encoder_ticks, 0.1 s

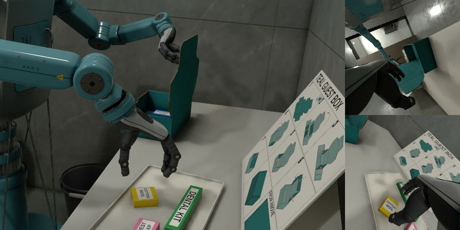R joints 78 62 -77 77 89 -47 -12, 596 -402 78, -1 0 -100, 92 39 -1, 66, tips 15 6 125, 21 87 126, 4 88 126. L joints 35 47 -13 96 109 -63 -133, 567 240 178, 83 -42 -37, 45 89 0, 58, tips 15 -10 124, 21 -83 125, 4 -83 125. Torso joints 268. Camera 746 -1101 456, -14 93 -34, 98 17 7
2937,2758,1176,2924,3064,1516,1908,66,15,6,125,21,87,126,4,88,126,2442,2582,1899,3143,3289,1334,539,58,15,-10,124,21,-83,125,4,-83,125,268

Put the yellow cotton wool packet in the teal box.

2943,2758,1164,2925,3066,1522,1910,66,15,6,125,21,87,126,4,88,126,2442,2581,1899,3142,3289,1334,538,58,15,-10,124,21,-83,125,4,-83,125,268
